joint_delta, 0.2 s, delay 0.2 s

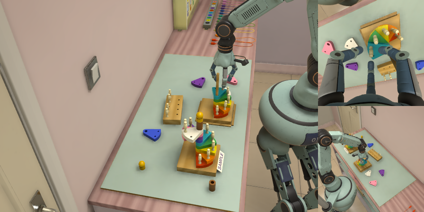R joints 127 16 122 12 49 -51, -250 -320 156, 1 0 -100, 10 -99 0, 42, tips 0 -30 147, 25 15 147, -25 14 147. Torso joints 205. Base. Camera 797 -948 978, -75 23 -62, 35 94 -7

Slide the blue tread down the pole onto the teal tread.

R500452403481643533507t500497500i503502500m497502500
